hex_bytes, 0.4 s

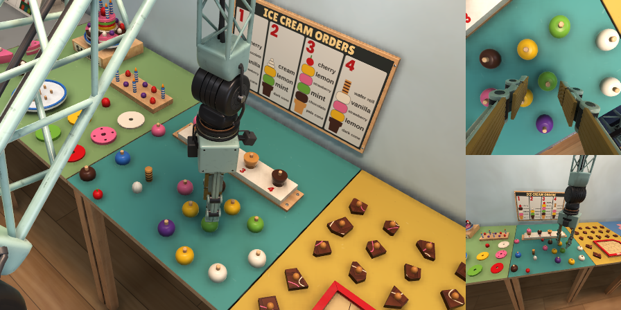R 19 802 699, 0 100 1, 11 1 -99, 59. Camera 883, 6 67 74, 100 -9 0

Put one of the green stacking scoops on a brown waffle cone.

7F983C8277F67FD84CAAA
